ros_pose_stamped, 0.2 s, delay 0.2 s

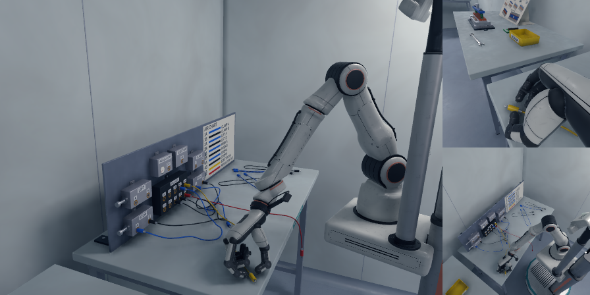R 252 519 856, -44 23 -87, 48 88 -1, 11, tips 24 43 155, 25 90 157, 9 61 105, -14 57 94, -30 56 84. Base. Camera -225 1230 1471, 62 -74 -26, -77 -64 1
pose: {position: {x: 0.2523, y: 0.5192, z: 0.8560}, orientation: {x: -0.240, y: -0.936, z: -0.061, w: 0.250}}
gripper: {position: 0.0114}
thumb: {thumb_x: 0.0238, thumb_y: 0.0432, thumb_z: 0.1546}
index: {index_x: 0.0249, index_y: 0.0905, index_z: 0.1569}
middle: {middle_x: 0.0089, middle_y: 0.0614, middle_z: 0.1052}
ring: {ring_x: -0.0139, ring_y: 0.0571, ring_z: 0.0938}
little: {little_x: -0.0301, little_y: 0.0556, little_z: 0.0844}
base: {forward: 0.0000, left: 0.0000, turn_left: 0.000}

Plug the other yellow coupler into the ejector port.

pose: {position: {x: 0.2526, y: 0.5186, z: 0.8469}, orientation: {x: -0.241, y: -0.936, z: -0.063, w: 0.250}}
gripper: {position: 0.0039}
thumb: {thumb_x: 0.0238, thumb_y: 0.0482, thumb_z: 0.1546}
index: {index_x: 0.0249, index_y: 0.0845, index_z: 0.1569}
middle: {middle_x: 0.0088, middle_y: 0.0615, middle_z: 0.1054}
ring: {ring_x: -0.0141, ring_y: 0.0571, ring_z: 0.0933}
little: {little_x: -0.0300, little_y: 0.0557, little_z: 0.0842}
base: {forward: -0.0001, left: 0.0002, turn_left: 0.000}
